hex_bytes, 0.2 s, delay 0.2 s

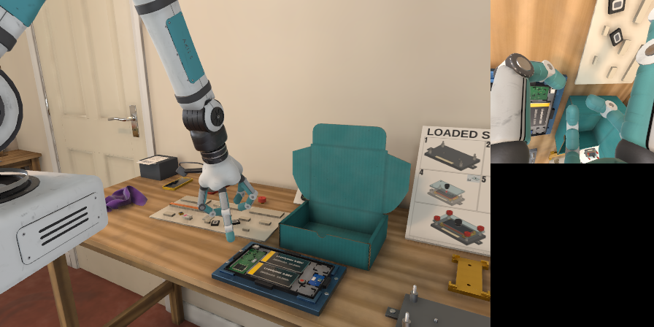R -47 342 797, 18 96 23, 92 -24 30, 37, tips 0 -26 133, 113 -37 129, 15 22 132, -15 22 132, -112 -37 129. Base. Camera 442, -1 27 96, 100 4 0

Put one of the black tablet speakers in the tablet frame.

95985C88482C828447C43800800800800800800800800800800800800800800800800800800
